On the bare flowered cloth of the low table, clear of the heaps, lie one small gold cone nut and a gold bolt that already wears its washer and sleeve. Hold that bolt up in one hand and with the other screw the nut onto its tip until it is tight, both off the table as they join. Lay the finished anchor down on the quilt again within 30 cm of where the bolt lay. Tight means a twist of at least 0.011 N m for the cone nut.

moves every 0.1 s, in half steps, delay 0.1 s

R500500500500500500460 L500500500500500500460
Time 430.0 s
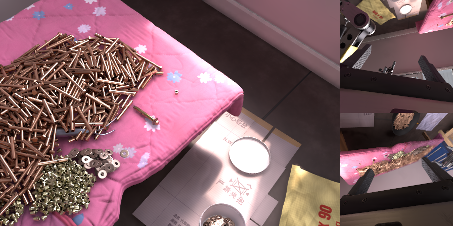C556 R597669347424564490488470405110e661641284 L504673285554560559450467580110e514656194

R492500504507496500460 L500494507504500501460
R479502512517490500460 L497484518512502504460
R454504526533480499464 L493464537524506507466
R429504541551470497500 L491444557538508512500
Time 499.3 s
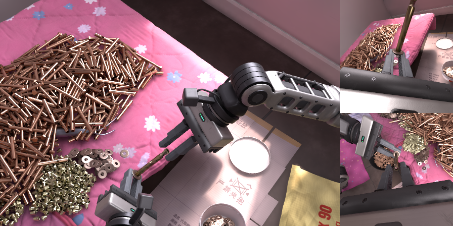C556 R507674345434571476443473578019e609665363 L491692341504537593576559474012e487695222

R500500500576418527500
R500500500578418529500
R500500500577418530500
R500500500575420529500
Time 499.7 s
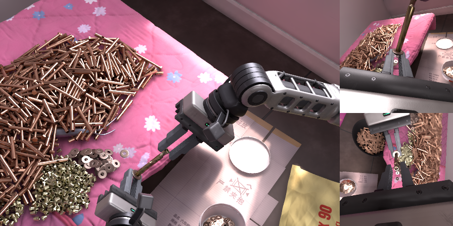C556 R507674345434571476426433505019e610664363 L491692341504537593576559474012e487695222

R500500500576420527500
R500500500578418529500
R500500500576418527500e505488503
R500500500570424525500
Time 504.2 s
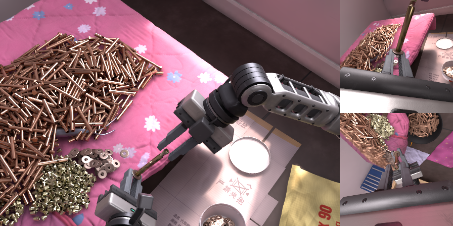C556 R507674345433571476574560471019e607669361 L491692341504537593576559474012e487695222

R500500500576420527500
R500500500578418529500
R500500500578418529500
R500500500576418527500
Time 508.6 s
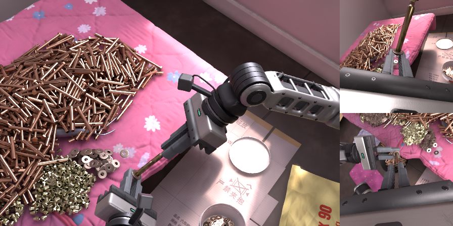C556 R507674345434571475505537593009e608666362 L491692341504537593577559474012e488695222

R500498500424582473500
R500498500424582473500e500502500
R500500500424582473500
R500500500424582473500
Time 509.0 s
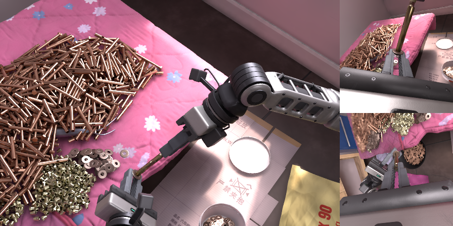C556 R507674345434571475560570538009e608667362 L491692341504537593577559474012e487695222

R500500500424582473500
R500500500424582473500
R500500500424582473500
R500500500424582473500
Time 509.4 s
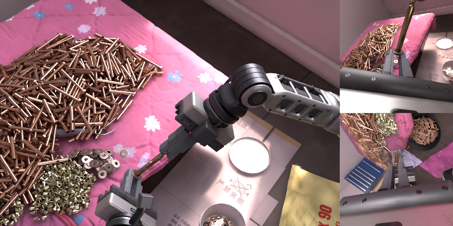C556 R507674345433570476572554456009e607670361 L491692341504537593576559473012e487695222

R500500500428576473500
R500500500456546483500
R500500500485516494510
hold
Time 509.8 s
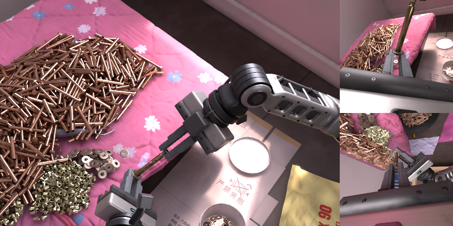C556 R507674345433571476554523419020e606671360 L491692341504537593576559473012e487695222

R500500500
hold
R500500500506494502500
R500500500531466512500
R500500500560436523500
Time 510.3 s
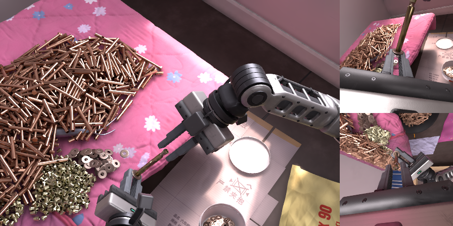C556 R507674345433570476558528423019e607671360 L491692341504537593576559474012e487695222

R500500500573422528500
R500500500578418529500
R500500500578418529500
R500500500576418527500
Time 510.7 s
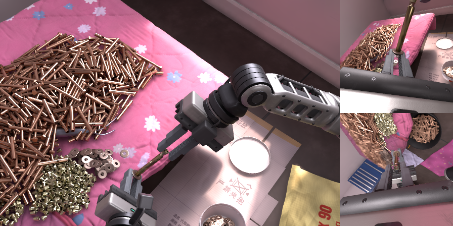C556 R507674345433570476574567492019e608669361 L491692341504537593576559474012e487695222

R500500500576418527500
R500500500576420527500
R500500500576420527500
R500500500576418527500e505486506
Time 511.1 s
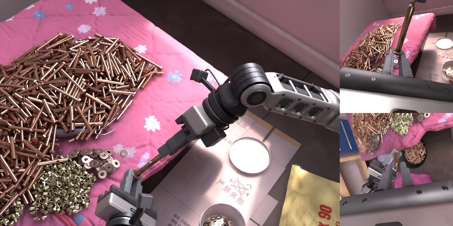C556 R507674345434571476540561569019e608667362 L491692341504537593576559474012e487695222

R500500500575418529500
R500500500575418529500
R500500500578418529500
R500500500578418529500
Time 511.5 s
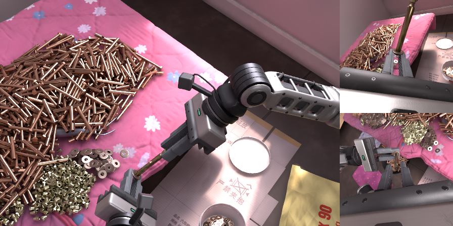C556 R507674345434571475477512597019e609665363 L491692341504537593576559474012e487695222

R500500500576418527500
R500500500576420527500
R500500500578420529500
R500500500578418529500
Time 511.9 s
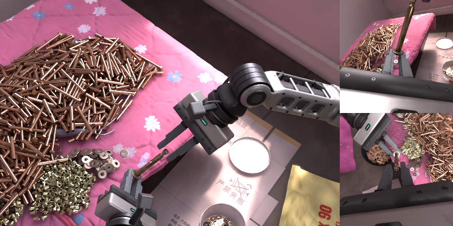C556 R507674345434571476431454555019e609664363 L491692341504537593576559474012e487695222

R500500500576418527500
R500500500576418527500
R502500501576418527500
R502500501575418529500
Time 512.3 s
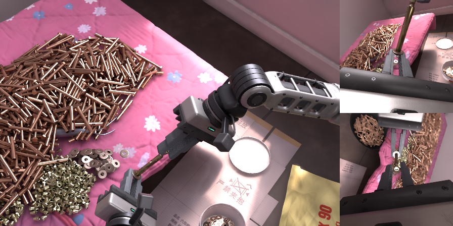C556 R507674345434571476434430474019e610663363 L491692341504537593576559474012e487695222

R500500500575420529500
R500500500572426527500
R500498500544452517500
R499500502515482506500
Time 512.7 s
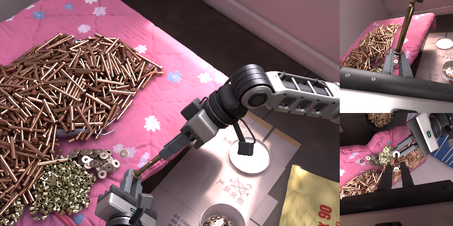C556 R507674345433571476479452415019e611662364 L491692341504537593576559474012e487695222

hold
hold
R500500497500500500480
R500498497
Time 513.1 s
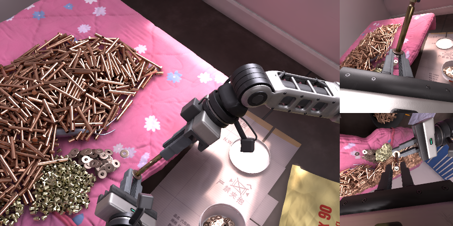C556 R507674345433570476483454413015e611662364 L491692341504537593576559474012e487695222

hold
hold
R500500500494506498500
R500500500467534488500e502494501
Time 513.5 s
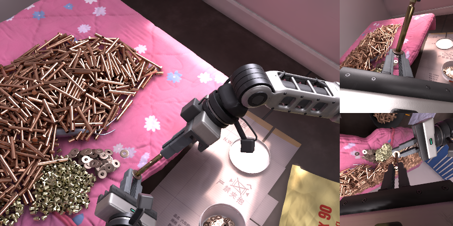C556 R507674345433571476482454413009e610662364 L491692341504536593576559474012e487695222

R500500500439566479500
R500500500427578472500
R500500500422580471500
R500500500424582473500
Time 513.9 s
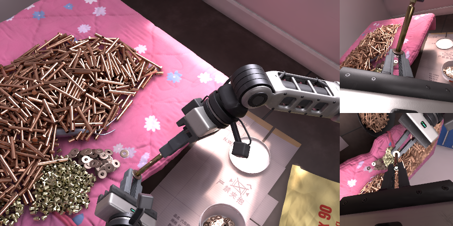C556 R507674345434571476440431460009e610662364 L491692341504536593576559474012e487695222

R500500500424582473500
R500500500424582473500
R500500500422582471500
R500498500422582471500
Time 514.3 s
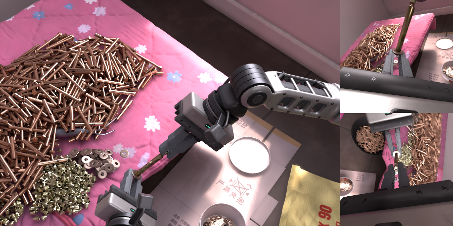C556 R507674345434571476427446542009e609664363 L491692341504536593576559474012e487695222

R500500500424582473500
R498500499424580473500
R498500499424580473500
R501500498424582473500
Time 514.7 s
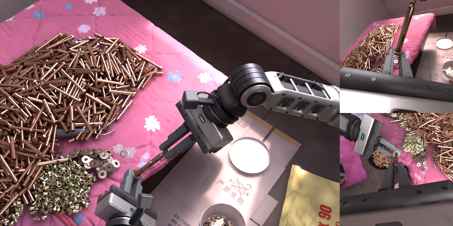C556 R507674345434571475465500594009e609665362 L491692341504536593576559474012e487695222

R501500498424582473500
R500500500422582471500e498502499
R498500499422582471500
R500500500424582473500
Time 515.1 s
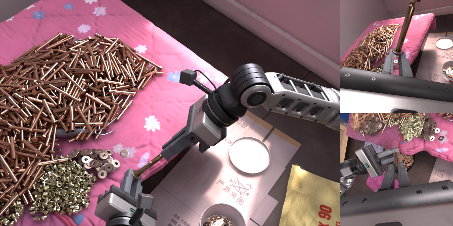C556 R507674344434571475529555579009e608666362 L491692341504536593576559474012e487695222

R500500500424582473500
R500500500424582473500
R498500499424580473500
R500500500424580473500
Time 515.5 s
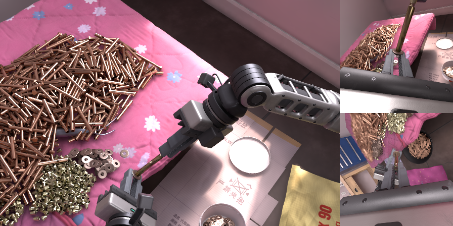C556 R507674344433571476571570507009e607669361 L491692341504536593576559474012e487695222

R500500500422582471500
R500500500422582471500
R498500499430576475500
R500500500457548484500
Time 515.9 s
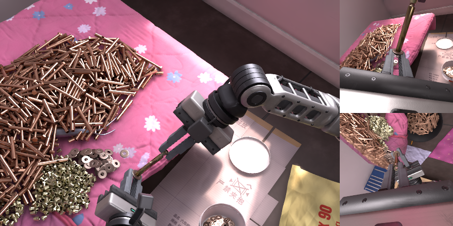C556 R507674344433570475563536431009e606671360 L491692341504536593576559474012e487695222

R500500500485516494510
hold
R500500500500500500500
R500500500
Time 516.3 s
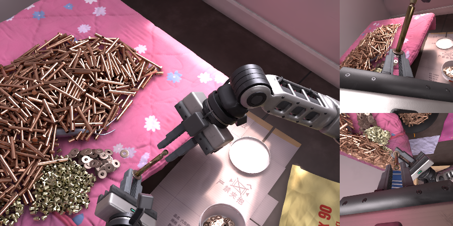C556 R507674344433570476554523419019e606671360 L491692341504537593576559474012e487695222

R500500500506494502500
R500500500531466512500
R500500500560436523500
R500500500573422528500
